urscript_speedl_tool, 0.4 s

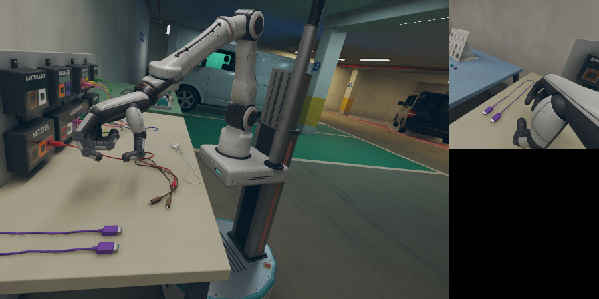R -217 247 506, 19 87 -46, -83 -11 -54, 22, tips 23 36 154, 24 97 156, 9 62 105, -14 57 94, -30 56 85. Base. Camera 1210, 6 31 95, 98 -18 0

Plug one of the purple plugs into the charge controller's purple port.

speedl(in_tool([0.077, 0.028, 0.136, 0.68, 0.15, -0.83]), a=5)
rq_move(214)
set_thumb([0.000, 0.000, 0.000])
set_index([0.000, 0.000, 0.000])
set_middle([0.000, 0.000, 0.000])
set_ring([0.000, 0.000, 0.000])
set_little([0.000, 0.000, 0.000])
set_base([0.000, 0.000, 0.000])
